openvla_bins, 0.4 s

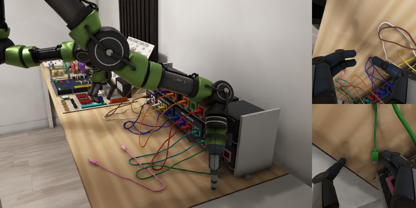R 175 208 851, 5 94 35, 22 -35 91, 86, tips 0 -52 146, 12 51 147, -12 51 147. L -213 -11 1174, 3 94 34, 58 -29 76, 32, tips 0 25 130, 12 -24 131, -12 -24 131. Base. Camera 1305, 0 -93 -36

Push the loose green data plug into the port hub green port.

124 136 121 128 128 128 174 128 128 128 128 128 128 128 128 128 128 128 128 128 128 128 65 128 128 128 128 128 128 128 128 128 128 128 128
